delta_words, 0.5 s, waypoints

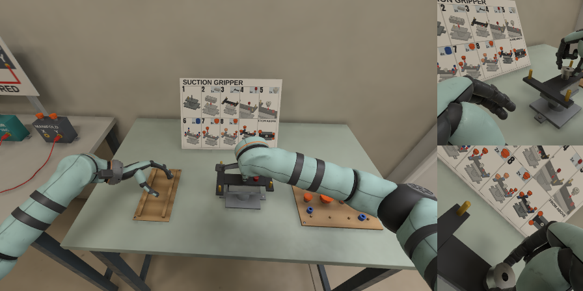R 83 497 407, 1 100 0, 17 0 99, 17, tips 13 19 104, 13 60 106, 5 36 54. L -162 476 350, 70 65 -30, -39 0 -92, 55, tips 12 -6 105, 18 -73 106, 3 -73 106. Base. Camera 627, 0 68 73, 100 0 0

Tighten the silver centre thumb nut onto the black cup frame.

R right 1 down 1 ccw 64 open 6t500495500i500504500m500500507 L right 0t500500500i500500500m500500500 B500500500
